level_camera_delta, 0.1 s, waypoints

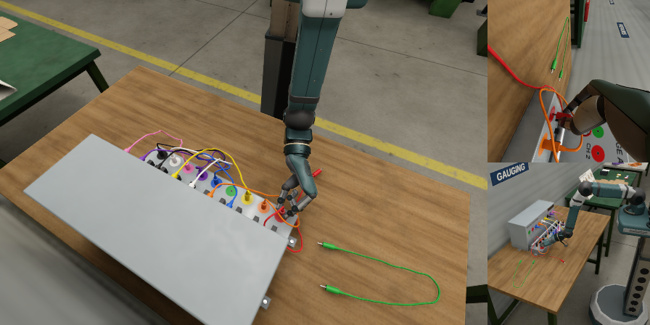R 94 551 220, -57 62 -55, 61 -13 -78, 1, tips 15 36 124, 16 58 126, 7 45 63. Camera 1447, -1 83 55, 100 1 0

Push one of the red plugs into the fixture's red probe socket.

R500507501502501499499t505518493i503481493m500500501
